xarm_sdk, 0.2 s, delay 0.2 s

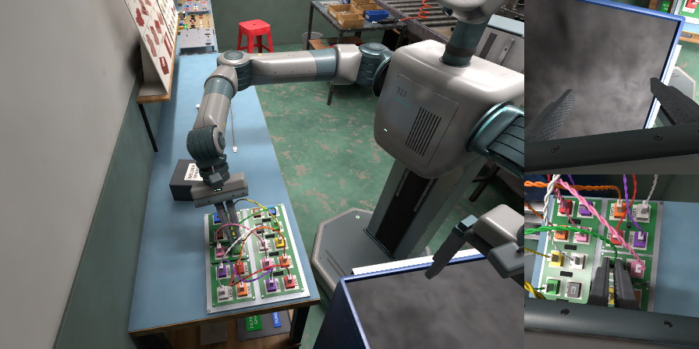R 670 -5 867, -1 45 -90, 93 -32 -17, 8. L 452 400 1063, 0 0 -100, 0 -100 0, 128. Base. Camera 805 403 1509, -33 -63 -70, -88 47 -1
right.set_servo_cartesian([669.9, -4.7, 866.9, -169.4, -24.4, 66.3])
right.set_gripper_position(52)
left.set_servo_cartesian([452.4, 399.8, 1063.1, 180.0, 0.1, 0.0])
left.set_gripper_position(850)
base.move(0.0, 0.0, 0.0)

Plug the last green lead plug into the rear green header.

right.set_servo_cartesian([673.7, 0.9, 856.8, -169.5, -24.1, 66.4])
right.set_gripper_position(0)
left.set_servo_cartesian([452.4, 399.7, 1063.0, 180.0, 0.2, 0.0])
